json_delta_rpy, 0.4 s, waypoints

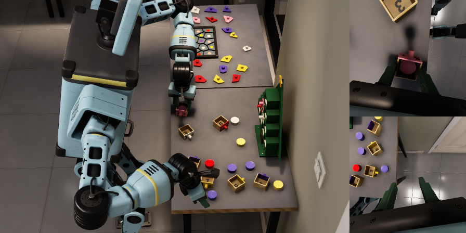R 349 -401 200, 34 8 -94, 25 -97 0, 50. L 287 173 42, 0 0 -100, -96 26 0, 49. Base. Camera 283 -1342 1639, -1 67 -74, 100 -1 -3

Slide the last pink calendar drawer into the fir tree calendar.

{"right": {"position": {"x": 0.1, "y": 0.0, "z": 0.3}}, "left": {"position": {"x": -0.4, "y": 0.1, "z": -6.5}, "rotation": {"roll": 0.0, "pitch": 0.0, "yaw": -14.5}, "grip": 0.41}}
